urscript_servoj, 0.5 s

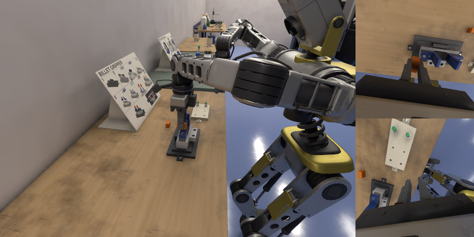R joints 137 64 -125 138 -70 83 133, 289 -230 153, 0 0 -100, -92 -40 0, 18. L joints 108 22 -104 89 -73 83 49, 462 66 140, 0 0 -100, -26 -96 0, 15. Torso joints 381. Base. Camera 466 697 507, 1 -88 -48, -100 -2 0
servoj([2.3961, 1.1250, -2.1746, 2.4054, -1.2299, 1.4454, 2.3172]) # right
rq_move(212) # right
servoj([1.8868, 0.3809, -1.8227, 1.5603, -1.2757, 1.4533, 0.8563]) # left
rq_move(219) # left
set_torso([0.381])
set_base([0.000, 0.000, 0.0000])

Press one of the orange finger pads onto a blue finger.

servoj([2.3962, 1.1266, -2.1747, 2.4061, -1.2301, 1.4454, 2.3168]) # right
servoj([1.8829, 0.2069, -1.7957, 1.4613, -1.2472, 1.4512, 1.0316]) # left
rq_move(255) # left
set_base([0.000, 0.000, -0.0001])
